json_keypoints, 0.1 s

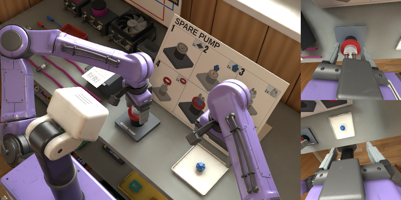R 395 -154 215, 0 0 -100, 0 -100 0, 94. L 410 146 72, 0 0 -100, -23 -97 0, 69. Base. Camera -89 -376 1076, 44 41 -79, 70 -72 2
{"right": {"points": [394.9, -154.0, 335.1, 395.0, -97.0, 215.2, 395.0, -211.0, 215.1]}, "left": {"points": [410.6, 145.6, 192.2, 399.9, 102.5, 72.2, 420.7, 188.7, 72.2]}, "base": [0.0, 0.0, 0.000]}

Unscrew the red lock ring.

{"right": {"points": [395.0, -154.1, 335.1, 395.0, -97.1, 215.1, 395.0, -211.1, 215.1]}, "left": {"points": [410.8, 145.6, 192.1, 376.2, 117.9, 72.1, 445.1, 173.5, 72.1]}}
